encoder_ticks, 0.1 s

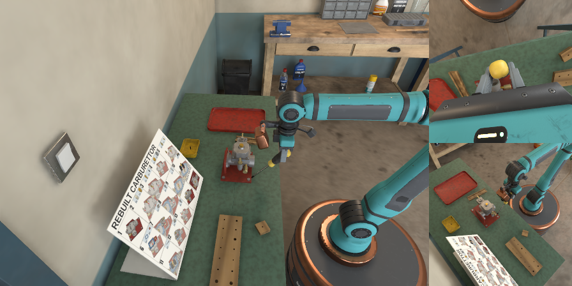R joints -13 -22 116 -1 86 -3, 423 84 147, -1 -1 -100, -28 96 -1, 34. Camera 338 846 871, 33 -67 -66, -91 -41 -4
1896,1801,3370,2042,3026,2016,34

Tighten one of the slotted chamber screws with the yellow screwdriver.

1894,1840,3318,2044,3037,2017,31
